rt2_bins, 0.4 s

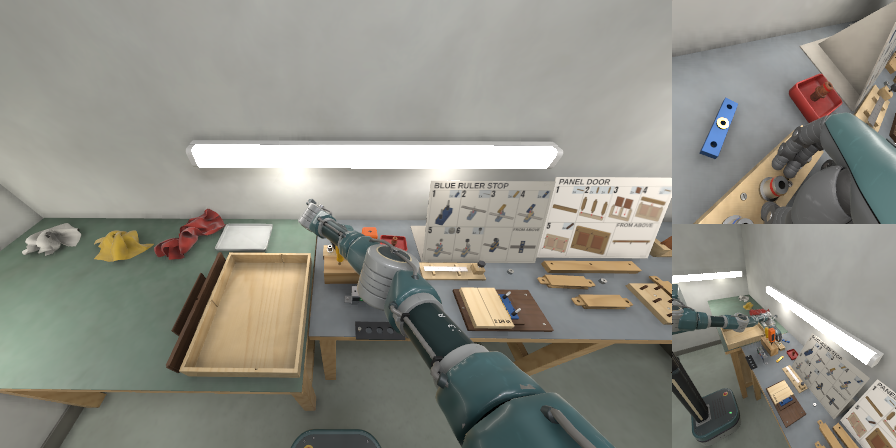R 673 -26 49, 0 0 -100, 35 -94 0, 30, tips 15 24 125, 23 69 125, 7 69 126, -10 40 66, -22 39 60. Base. Head 0 45. Camera 136 -1 711, 70 0 -71, 0 -100 0

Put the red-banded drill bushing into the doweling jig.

0 128 128 128 128 128 128 220 128 135 129 128 122 128 127 119 128 128 128 128 128 128 128 128 128 128 128 128
